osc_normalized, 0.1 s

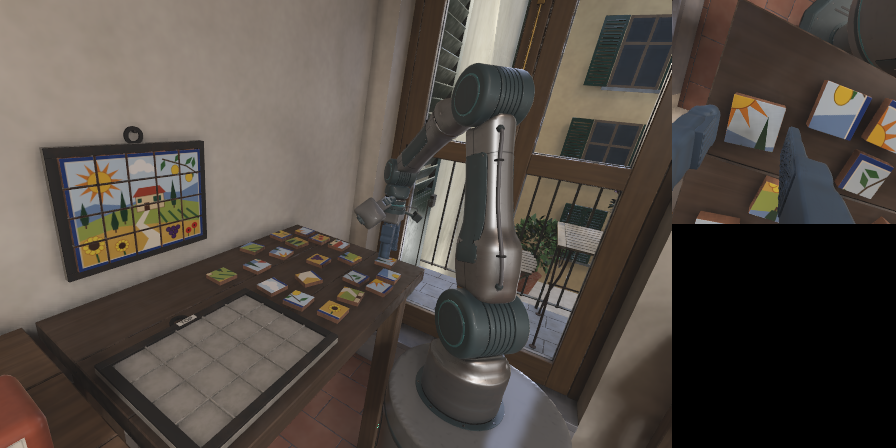R 334 -296 906, 0 9 -100, -6 99 9, 60. Base. Camera 27 610 1332, 44 -83 -35, -86 -50 10

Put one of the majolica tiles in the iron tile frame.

[0.002, -0.002, -0.015, 0.000, 0.000, 0.000, -0.33, 0.000, 0.000, 0.000]
